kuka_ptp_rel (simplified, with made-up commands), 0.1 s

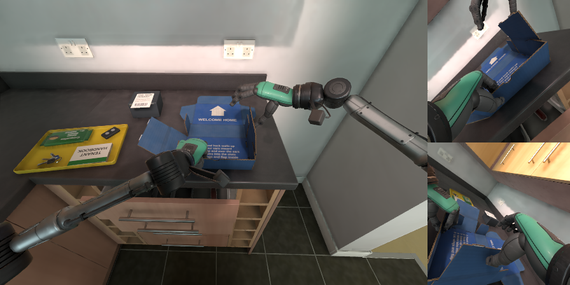R joints 56 50 -50 96 113 -42 -47, 548 -76 162, 23 52 -82, 34 75 57, 80, tips 15 -1 125, 21 94 126, 4 94 125, -13 95 122, -27 93 108. L joints 34 40 -55 130 5 -77 55, 448 56 42, 29 -3 -96, -93 21 -29, 0, tips 15 -40 124, 21 -53 126, 5 -51 125, -12 -48 122, -28 -50 109. Torso joints 305. Base. Head 2 40. Camera 112 4 455, 72 3 -69, 4 -100 0

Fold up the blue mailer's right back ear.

R: PTP_REL {A1 0.79, A2 1.39, A3 0.52, A4 0.72, A5 0.94, A6 -0.89, A7 0.62}
R: GRIP(78.9)
L: PTP_REL {A1 -0.03, A2 0.05, A3 0.02, A4 0.01, A5 0.01, A6 0.05, A7 0.01}
L: GRIP(0.5)
